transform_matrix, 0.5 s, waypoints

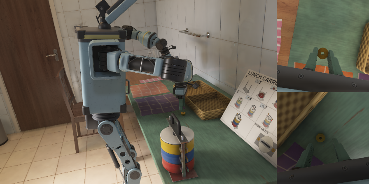R 372 -210 921, 0 -1 -100, -50 -87 1, 48. L 501 352 996, 36 1 -93, -1 -100 -1, 25. Base. Camera -19 -1318 1482, 12 92 -36, 98 -17 -11
right matrix: 0.865 -0.501 -0.005 0.372 -0.501 -0.865 -0.006 -0.210 -0.001 0.008 -1.000 0.921; gripper: 0.048
left matrix: 0.935 -0.005 0.355 0.501 -0.008 -1.000 0.006 0.352 0.355 -0.009 -0.935 0.996; gripper: 0.025
base: 0.000 0.000 0.000

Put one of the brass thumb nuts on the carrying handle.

right matrix: 0.861 -0.509 -0.005 0.377 -0.509 -0.861 -0.006 -0.203 -0.001 0.008 -1.000 0.872
left matrix: 0.935 -0.005 0.354 0.500 -0.008 -1.000 0.006 0.352 0.354 -0.008 -0.935 0.996; gripper: 0.001
